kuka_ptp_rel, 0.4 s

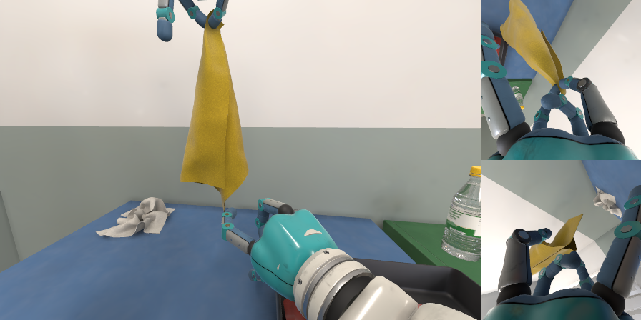R joints 3 5 -46 121 -34 -34 -55, 418 17 187, 88 48 1, -48 87 3, 44, tips 0 -28 123, 98 0 106, 0 30 123, 17 0 79. L joints 154 48 -119 108 -70 53 152, 466 88 463, 64 -5 -77, 24 96 14, 0, tips 0 6 121, 98 0 107, 0 -7 122, 17 0 79. Torso joints 467. Base. Head 6 12. Camera 169 10 315, 97 10 -20, 10 -99 0

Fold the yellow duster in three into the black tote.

R: PTP_REL {A1 0.00, A2 -4.66, A3 0.73, A4 -4.87, A5 -4.82, A6 3.02, A7 1.18}
R: GRIP(44.9)
L: PTP_REL {A1 -0.08, A2 2.44, A3 2.67, A4 -3.43, A5 3.39, A6 2.27, A7 -6.92}
